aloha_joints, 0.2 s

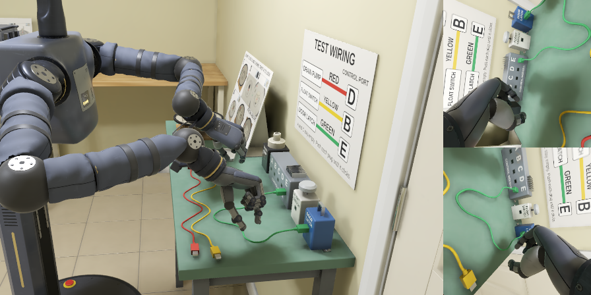R joints 49 70 -54 112 44 -55 0, 571 -365 74, 32 -43 -84, 80 60 0, 15, tips 15 26 124, 15 68 125, 6 43 74, -10 40 66, -21 39 60. L joints 84 2 -94 93 36 -95 54, 547 -58 88, 24 48 -85, -90 44 -1, 15, tips 16 -26 124, 15 -68 125, 7 -43 74, -10 -40 66, -22 -39 60. Torso joints 678. Camera 484 -1137 566, 2 92 -38, 100 -1 3
[1.460, 0.036, -1.634, 1.622, 0.630, -1.662, 0.936, 0.15, 0.016, -0.026, 0.124, 0.015, -0.068, 0.125, 0.007, -0.043, 0.074, -0.010, -0.040, 0.066, -0.022, -0.039, 0.060, 0.851, 1.215, -0.947, 1.958, 0.761, -0.962, 0.000, 0.15, 0.015, 0.026, 0.124, 0.015, 0.068, 0.125, 0.006, 0.043, 0.074, -0.010, 0.040, 0.066, -0.021, 0.039, 0.060, 0.678]

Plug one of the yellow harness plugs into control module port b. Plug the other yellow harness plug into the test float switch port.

[1.431, 0.069, -1.618, 1.702, 0.649, -1.849, 1.072, 0.15, 0.015, -0.026, 0.124, 0.015, -0.067, 0.125, 0.007, -0.043, 0.074, -0.010, -0.040, 0.065, -0.021, -0.040, 0.060, 0.813, 1.217, -0.932, 2.057, 0.602, -1.149, 0.270, 0.15, 0.016, 0.026, 0.124, 0.015, 0.068, 0.125, 0.007, 0.043, 0.073, -0.010, 0.040, 0.066, -0.021, 0.039, 0.060, 0.678]
